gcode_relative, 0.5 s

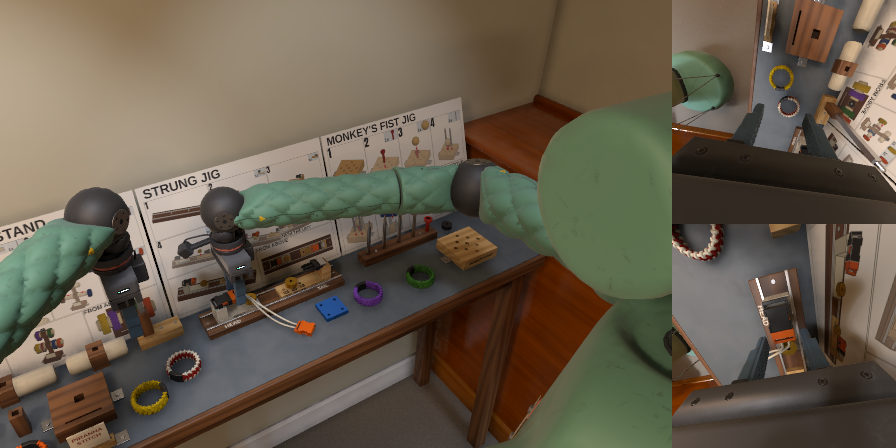R 831 -20 73, 0 1 -100, 98 -18 0, 43. L 761 213 202, 0 0 -100, 98 -18 0, 54. Camera 25 376 871, 62 -52 -58, -65 -76 -2

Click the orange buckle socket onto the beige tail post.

T1 G91 G1 X-38.0 Y-25.8 Z38.5 A-0.1 B0.1 C-14.8 S43.4
T2 G91 G1 X0.0 Y-0.3 Z0.0
